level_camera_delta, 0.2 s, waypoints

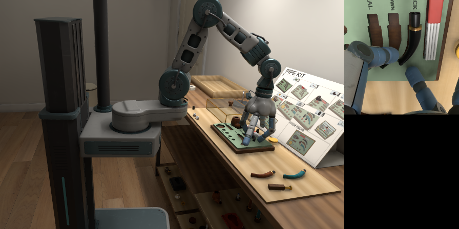R 341 424 886, -4 100 -7, 85 0 -53, 21, tips 0 -18 157, 123 0 139, 0 21 157, -123 0 139. Base. Camera 474, 2 37 93, 100 -6 0

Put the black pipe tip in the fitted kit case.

R499492500500500500502t500500500i500500499m500502501r500500500 B500500500
